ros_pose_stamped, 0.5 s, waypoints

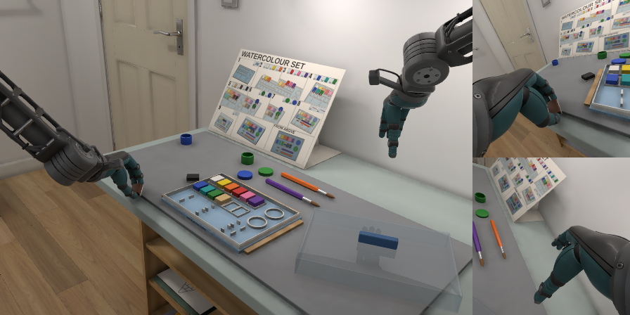R 286 -309 179, -1 0 -100, 99 14 -1, 96, tips 15 -12 123, 21 106 124, 4 106 125, -13 107 122. L 148 244 29, 39 -23 -89, -90 -32 -31, 27, tips 15 -25 124, 24 -67 125, 6 -68 125, -10 -40 63. Base. Camera -618 -257 507, 87 28 -41, 32 -95 3
right_pose: {position: {x: 0.2864, y: -0.3094, z: 0.1794}, orientation: {x: -0.657, y: -0.754, z: 0.003, w: 0.001}}
right_gripper: {position: 0.0960}
right_thumb: {thumb_x: 0.0150, thumb_y: -0.0120, thumb_z: 0.1231}
right_index: {index_x: 0.0211, index_y: 0.1056, index_z: 0.1242}
right_middle: {middle_x: 0.0040, middle_y: 0.1063, middle_z: 0.1253}
right_ring: {ring_x: -0.0125, ring_y: 0.1067, ring_z: 0.1216}
left_pose: {position: {x: 0.1484, y: 0.2437, z: 0.0292}, orientation: {x: -0.778, y: 0.584, z: -0.230, w: 0.026}}
left_gripper: {position: 0.0273}
left_thumb: {thumb_x: 0.0146, thumb_y: -0.0250, thumb_z: 0.1241}
left_index: {index_x: 0.0238, index_y: -0.0669, index_z: 0.1255}
left_middle: {middle_x: 0.0061, middle_y: -0.0677, middle_z: 0.1246}
left_ring: {ring_x: -0.0097, ring_y: -0.0403, ring_z: 0.0626}
base: {forward: 0.0000, left: 0.0000, turn_left: 0.000}

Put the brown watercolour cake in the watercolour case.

right_pose: {position: {x: 0.2863, y: -0.3091, z: 0.1794}, orientation: {x: -0.657, y: -0.754, z: 0.003, w: 0.001}}
left_pose: {position: {x: 0.1523, y: 0.1813, z: 0.0623}, orientation: {x: -0.724, y: 0.667, z: -0.172, w: 0.000}}
left_gripper: {position: 0.0126}
left_thumb: {thumb_x: 0.0159, thumb_y: -0.0391, thumb_z: 0.1203}
left_index: {index_x: 0.0227, index_y: -0.0580, index_z: 0.1236}
left_middle: {middle_x: 0.0060, middle_y: -0.0608, middle_z: 0.1227}
left_ring: {ring_x: -0.0097, ring_y: -0.0413, ring_z: 0.0570}
base: {forward: 0.0000, left: 0.0001, turn_left: 0.000}
